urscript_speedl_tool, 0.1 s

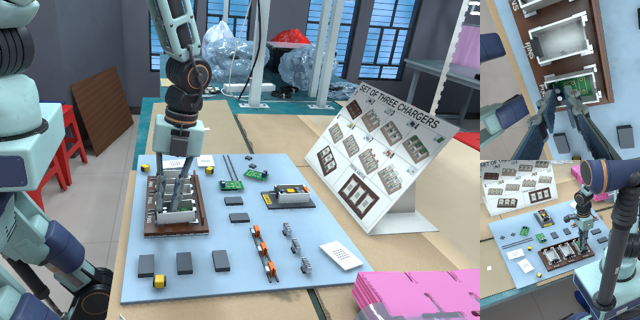R -124 421 689, -14 99 -3, 97 14 19, 17. Base. Camera 489, 3 41 91, 100 -8 0

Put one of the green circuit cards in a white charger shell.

speedl(in_tool([0.008, 0.007, -0.016, 0.00, 0.00, 0.00]), a=5)
rq_move(208)
set_base([0.000, 0.000, 0.00])
